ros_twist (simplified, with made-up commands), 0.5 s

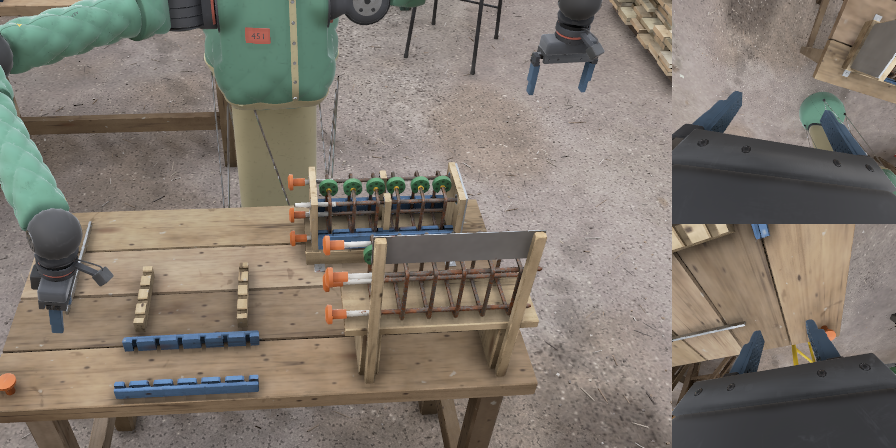R 914 -458 122, -2 -18 -98, 100 -5 -1, 59. L 556 605 330, 0 0 -100, 0 -100 0, 110. Base. Camera 1837 -69 1154, -73 10 -68, 13 99 2

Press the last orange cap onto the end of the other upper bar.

right_twist: {linear: {x: 0.124, y: -0.176, z: -0.030}, angular: {x: -0.51, y: 0.04, z: 0.00}}
right_gripper: {position: 0.059}
left_twist: {linear: {x: 0.000, y: 0.000, z: 0.000}, angular: {x: 0.00, y: 0.00, z: 0.00}}
left_gripper: {position: 0.110}
cmd_vel: {linear: {x: 0.000, y: 0.000}, angular: {z: 0.000}}
